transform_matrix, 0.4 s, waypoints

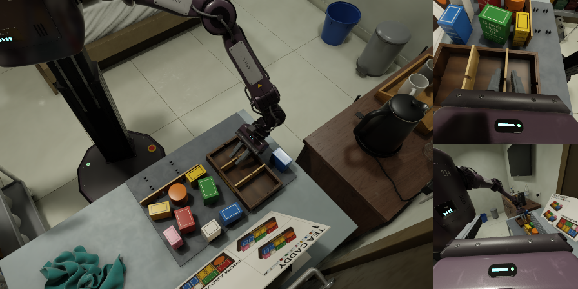R 319 -96 477, -8 99 -7, 99 8 -11, 110. L 411 499 60, 25 -66 -71, -94 -35 0, 23. Base. Camera 845 272 1015, -46 16 -87, 29 96 2
right matrix: 0.108 0.991 -0.084 0.319 0.080 0.075 0.994 -0.096 0.991 -0.114 -0.071 0.477; gripper: 0.110
left matrix: 0.242 -0.938 0.249 0.411 -0.663 -0.348 -0.663 0.499 0.709 -0.005 -0.706 0.060; gripper: 0.023
base: 0.000 0.000 0.000

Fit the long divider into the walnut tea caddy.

right matrix: 0.109 0.990 -0.084 0.319 0.079 0.075 0.994 -0.097 0.991 -0.115 -0.070 0.477
left matrix: 0.244 -0.937 0.249 0.412 -0.667 -0.349 -0.659 0.490 0.704 -0.005 -0.710 0.088
